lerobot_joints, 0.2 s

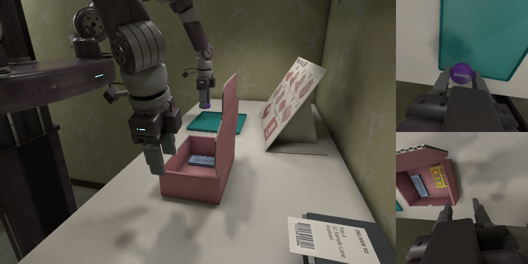R joints 3 41 13 102 32 28 -33, 451 -153 134, -1 26 -97, 0 -97 -26, 50. L joints 45 45 31 77 -1 27 -45, 364 495 72, 0 1 -100, -2 -100 -1, 53. Torso joints 820. Base. Camera 647 -552 365, -27 89 -37, 96 28 -3
{"right_j1.pos": 3.3, "right_j2.pos": 41.2, "right_j3.pos": 13.5, "right_j4.pos": 102.3, "right_j5.pos": 32.5, "right_j6.pos": 28.4, "right_j7.pos": -32.9, "right_grip.pos": 53, "left_j1.pos": 45.0, "left_j2.pos": 44.9, "left_j3.pos": 30.8, "left_j4.pos": 77.2, "left_j5.pos": -1.0, "left_j6.pos": 26.8, "left_j7.pos": -45.1, "left_grip.pos": 56, "t1.pos": 820.2, "forward.pos": 0.0, "left.pos": 0.0, "turn_left.pos": 0.0}

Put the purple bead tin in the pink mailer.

{"right_j1.pos": 3.4, "right_j2.pos": 41.2, "right_j3.pos": 13.5, "right_j4.pos": 102.3, "right_j5.pos": 32.6, "right_j6.pos": 28.4, "right_j7.pos": -33.1, "right_grip.pos": 53, "left_j1.pos": 40.5, "left_j2.pos": 38.8, "left_j3.pos": 32.0, "left_j4.pos": 82.4, "left_j5.pos": -1.1, "left_j6.pos": 26.5, "left_j7.pos": -48.5, "left_grip.pos": 54, "t1.pos": 820.3, "forward.pos": -0.1, "left.pos": -0.1, "turn_left.pos": 0.0}
